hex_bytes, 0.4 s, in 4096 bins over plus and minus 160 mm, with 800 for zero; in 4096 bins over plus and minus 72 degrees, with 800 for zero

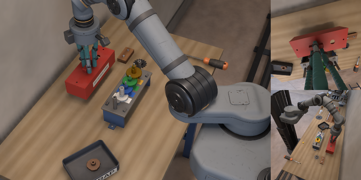R -165 939 969, -1 100 0, -8 0 100, 28. Base. Camera 1059, 0 74 67, 100 0 0

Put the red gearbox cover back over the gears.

5EC669494800800800E54800800800
